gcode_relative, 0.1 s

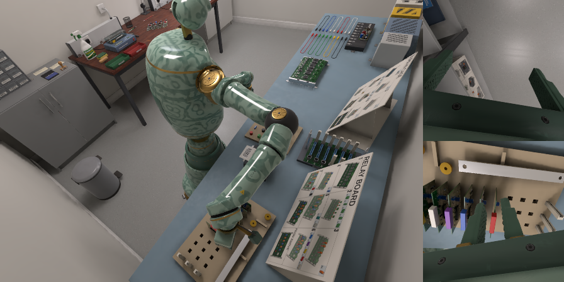R -124 -674 981, 1 1 -100, -70 -72 -1, 22. L 398 105 706, 0 0 -100, 0 100 0, 110. Base. Camera -166 -869 1697, 16 62 -77, 89 -42 -15

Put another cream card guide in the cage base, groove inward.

T1 G91 G1 X-23.7 Y-3.8 Z-4.4 A-0.1 B0.2 C-3.0 S22.0
